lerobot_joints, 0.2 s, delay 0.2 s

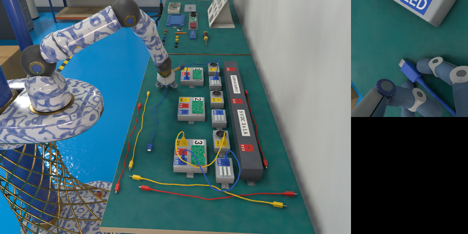R joints -18 62 22 96 69 16 50, 453 424 18, 0 62 -78, -1 -78 -62, 31, tips 0 28 102, 19 8 146, -20 9 146. Torso joints 589. Base. Camera 582 -858 780, -6 79 -61, 100 6 -2
{"j1.pos": -17.7, "j2.pos": 61.7, "j3.pos": 21.9, "j4.pos": 96.3, "j5.pos": 69.1, "j6.pos": 16.3, "j7.pos": 50.3, "grip.pos": 22, "thumb_x.pos": 0.0, "thumb_y.pos": 27.9, "thumb_z.pos": 102.4, "index_x.pos": 19.2, "index_y.pos": 8.5, "index_z.pos": 145.6, "middle_x.pos": -20.4, "middle_y.pos": 8.8, "middle_z.pos": 145.7, "t1.pos": 589.2, "forward.pos": 0.0, "left.pos": 0.0, "turn_left.pos": 0.0}

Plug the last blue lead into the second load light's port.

{"j1.pos": -17.8, "j2.pos": 62.1, "j3.pos": 22.0, "j4.pos": 96.0, "j5.pos": 69.2, "j6.pos": 16.1, "j7.pos": 50.1, "grip.pos": 18, "thumb_x.pos": 0.0, "thumb_y.pos": 27.9, "thumb_z.pos": 102.4, "index_x.pos": 7.3, "index_y.pos": 8.3, "index_z.pos": 146.6, "middle_x.pos": -7.8, "middle_y.pos": 9.3, "middle_z.pos": 146.8, "t1.pos": 588.7, "forward.pos": 0.0, "left.pos": 0.3, "turn_left.pos": 0.0}
